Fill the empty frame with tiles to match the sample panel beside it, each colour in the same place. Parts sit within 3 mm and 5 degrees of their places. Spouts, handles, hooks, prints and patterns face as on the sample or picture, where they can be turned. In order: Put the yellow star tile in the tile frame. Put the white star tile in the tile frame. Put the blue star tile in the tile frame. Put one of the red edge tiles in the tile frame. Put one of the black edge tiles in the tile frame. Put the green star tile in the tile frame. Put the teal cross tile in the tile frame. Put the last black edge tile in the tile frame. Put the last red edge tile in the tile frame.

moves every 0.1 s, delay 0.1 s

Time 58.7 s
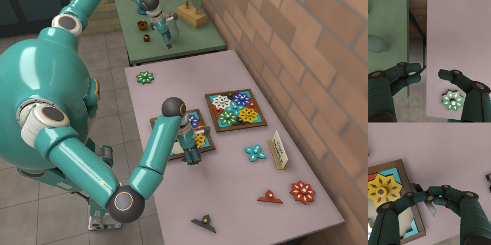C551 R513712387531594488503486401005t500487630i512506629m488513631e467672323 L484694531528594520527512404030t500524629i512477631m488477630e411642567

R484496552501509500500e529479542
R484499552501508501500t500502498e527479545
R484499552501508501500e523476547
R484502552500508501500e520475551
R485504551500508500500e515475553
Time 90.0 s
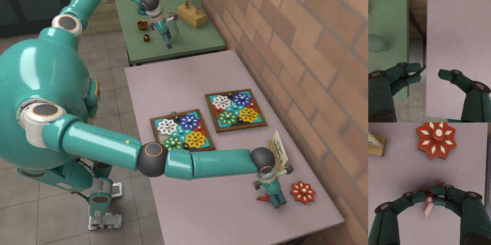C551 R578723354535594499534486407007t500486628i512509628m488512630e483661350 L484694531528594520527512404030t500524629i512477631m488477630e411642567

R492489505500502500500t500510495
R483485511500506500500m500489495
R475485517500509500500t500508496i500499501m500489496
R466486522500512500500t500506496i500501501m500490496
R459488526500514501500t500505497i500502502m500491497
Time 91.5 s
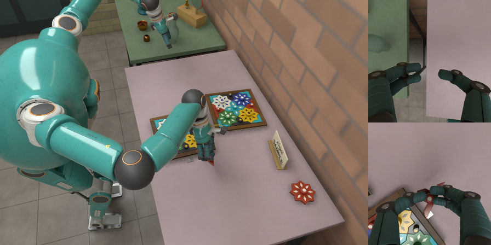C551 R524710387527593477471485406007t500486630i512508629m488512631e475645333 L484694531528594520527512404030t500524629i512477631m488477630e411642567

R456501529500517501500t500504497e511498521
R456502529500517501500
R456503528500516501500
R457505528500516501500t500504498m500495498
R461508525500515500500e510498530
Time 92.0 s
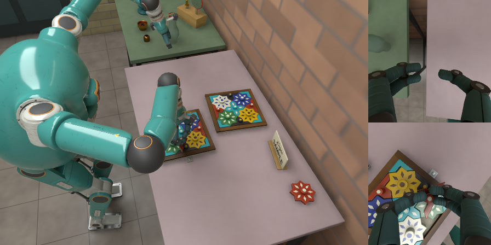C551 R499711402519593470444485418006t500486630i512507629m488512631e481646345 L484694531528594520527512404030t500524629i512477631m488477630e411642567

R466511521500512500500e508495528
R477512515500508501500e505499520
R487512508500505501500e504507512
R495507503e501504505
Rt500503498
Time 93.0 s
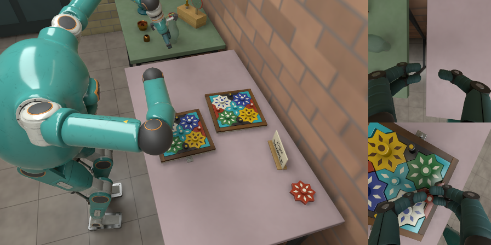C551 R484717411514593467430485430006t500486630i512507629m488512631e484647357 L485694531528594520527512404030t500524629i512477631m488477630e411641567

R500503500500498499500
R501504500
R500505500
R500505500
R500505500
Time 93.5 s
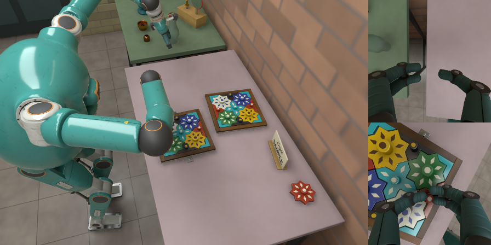C551 R484719411517593468433487427006t500486630i512507629m488512631e485648357 L485694531528594520527512404030t500524629i512477631m488477630e411641567

R500504500500502500500
R500503500500503500500m500496498
R500501500500503500500t500501499m500499499
R499501500500502500500t500499500i500501500m500501500
Rt500497500i500503500m500502500
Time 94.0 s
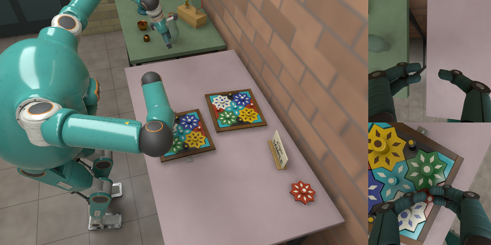C551 R484720411516593467431487429006t500486630i512507629m488512631e485649358 L484694531528594520527512404030t500524629i512477631m488477630e411641567

R500500500t500496500i500504500m500503500
Rt500495500i500505500m500505500
Rt500495500i500509501m500507500
Rt500497500m500504500
Rt500499500i500506501
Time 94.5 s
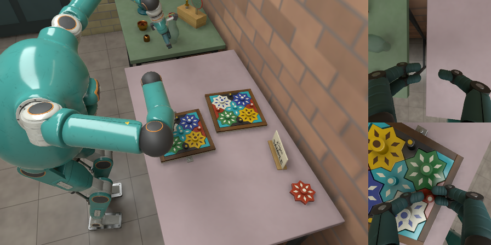C551 R484720411516593467430487430017t500481630i512513629m488517631e485649358 L484694531528594520527512404030t500524629i512477631m488477630e411641567

R500498500
R500492499
R501484497500499500500m500500499
R506474491500496500500
R511466484500491500500t500497500i500504500m500503500
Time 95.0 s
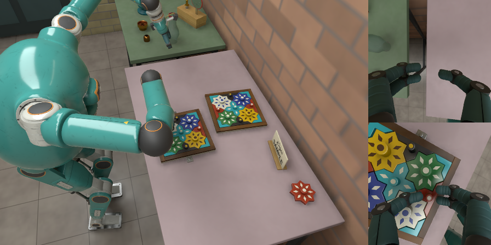C551 R484717411516593467430487430022t500480630i512518630m488519631e484647357 L485694531528594520527512404030t500524629i512477631m488477630e411641567

R516463475501486501500t500489501i500512500m500512500
R521465467501482501500t500487501i500514501m500513501
R525468461501479500500m500511501
R526473460501478500500i500506501
R525479461500479501500
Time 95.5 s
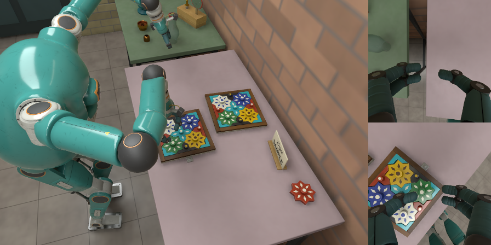C551 R492700399522594473448488415043t500469630i512529631m488529631e475637337 L484694531528594520527512404030t500524629i512477631m488477630e411641567

R523484465500481501500
R518489473500485500500
R512493482500490500500
R506496492500495500500
R502499498
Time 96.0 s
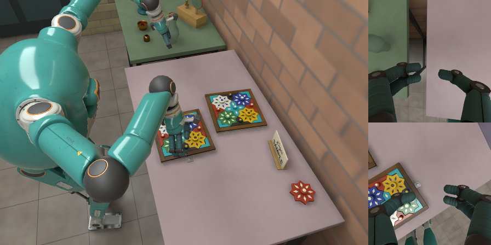C551 R505691381528595483480489403050t500466630i512533632m488533632e462635320 L484694531528594520527512404030t500524629i512477631m488477630e411641567

hold
hold
R500500500
hold
hold
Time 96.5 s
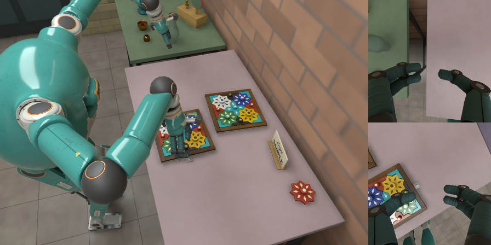C551 R505691380528594484481489402050t500466631i512533632m488533632e462635320 L484694531528594520527512404030t500524629i512477631m488477630e411641567

hold
hold
hold
hold
hold
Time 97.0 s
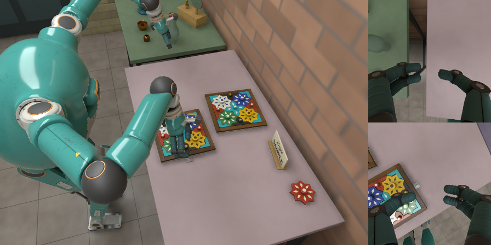C551 R505691380528594484481489402050t500466631i512533632m488533632e462635320 L484694531528594520527512404030t500524629i512477631m488477630e411641567

done
